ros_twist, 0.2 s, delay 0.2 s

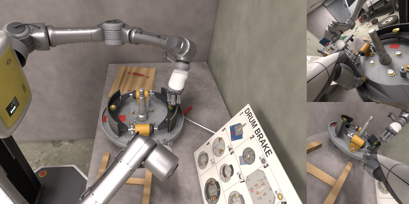R 632 -195 78, 0 1 -100, 17 99 1, 39, tips 31 105 101, 29 155 105, 5 166 110, -19 156 105. L 709 74 160, 1 0 -100, 38 93 0, 0, tips 17 -41 134, 18 -57 135, 7 -47 80, -11 -43 71. Base. Camera 584 -663 804, 5 76 -65, 100 -6 0

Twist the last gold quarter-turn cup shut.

right_twist: {linear: {x: 0.000, y: 0.004, z: 0.000}, angular: {x: 0.00, y: 0.00, z: 0.00}}
right_gripper: {position: 0.038}
right_thumb: {thumb_x: 0.000, thumb_y: 0.000, thumb_z: 0.000}
right_index: {index_x: 0.000, index_y: 0.000, index_z: 0.000}
right_middle: {middle_x: 0.000, middle_y: -0.007, middle_z: -0.001}
right_ring: {ring_x: 0.000, ring_y: 0.000, ring_z: 0.000}
left_twist: {linear: {x: -0.002, y: 0.014, z: 0.079}, angular: {x: 0.02, y: -0.02, z: 0.56}}
left_gripper: {position: 0.006}
left_thumb: {thumb_x: 0.000, thumb_y: 0.000, thumb_z: 0.000}
left_index: {index_x: 0.000, index_y: 0.000, index_z: 0.000}
left_middle: {middle_x: 0.000, middle_y: 0.000, middle_z: 0.000}
left_ring: {ring_x: 0.000, ring_y: 0.000, ring_z: 0.000}
cmd_vel: {linear: {x: 0.000, y: 0.000}, angular: {z: 0.00}}
